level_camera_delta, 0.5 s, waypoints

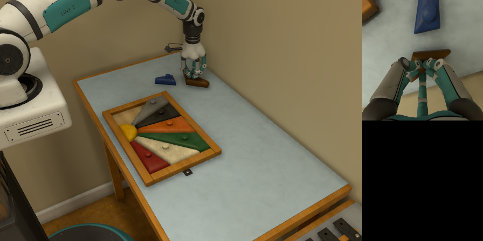R 37 719 1155, 0 100 0, 77 0 63, 15, tips 0 -15 146, 13 -4 146, 9 12 146, -10 13 146, -16 -5 146. Base. Camera 763, -1 65 76, 100 2 0

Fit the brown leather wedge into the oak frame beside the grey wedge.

R460450460500522501497t500523485i468510475m481475477r519472475l531510476 B500500500
